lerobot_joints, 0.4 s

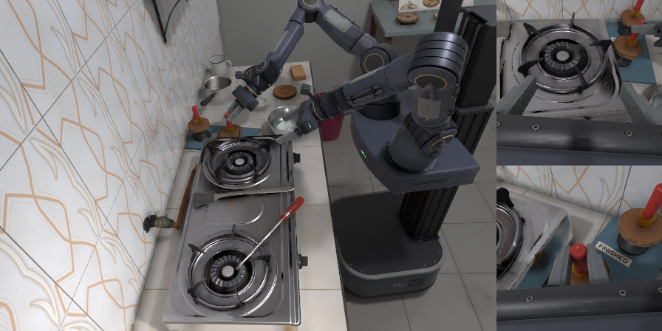R joints 37 51 48 102 47 -21 77, 637 -160 147, 77 31 -56, 38 -93 1, 18. L joints 14 21 45 135 54 -37 112, 455 65 231, 78 -25 -57, -30 -95 0, 106. Torso joints 481. Base. Camera 568 956 932, 1 -73 -69, -99 8 -11
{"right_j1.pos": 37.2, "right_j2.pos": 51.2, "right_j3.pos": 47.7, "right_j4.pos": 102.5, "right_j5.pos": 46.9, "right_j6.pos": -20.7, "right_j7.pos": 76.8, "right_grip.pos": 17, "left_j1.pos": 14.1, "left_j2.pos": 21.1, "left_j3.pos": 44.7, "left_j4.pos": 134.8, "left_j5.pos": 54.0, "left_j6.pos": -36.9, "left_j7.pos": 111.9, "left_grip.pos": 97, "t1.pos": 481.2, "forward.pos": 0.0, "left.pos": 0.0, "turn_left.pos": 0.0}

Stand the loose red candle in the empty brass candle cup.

{"right_j1.pos": 36.6, "right_j2.pos": 51.2, "right_j3.pos": 46.9, "right_j4.pos": 102.2, "right_j5.pos": 47.8, "right_j6.pos": -20.3, "right_j7.pos": 76.5, "right_grip.pos": 0, "left_j1.pos": 14.1, "left_j2.pos": 20.8, "left_j3.pos": 44.7, "left_j4.pos": 134.7, "left_j5.pos": 54.4, "left_j6.pos": -36.7, "left_j7.pos": 111.6, "left_grip.pos": 97, "t1.pos": 480.0, "forward.pos": 0.0, "left.pos": 0.0, "turn_left.pos": 0.0}
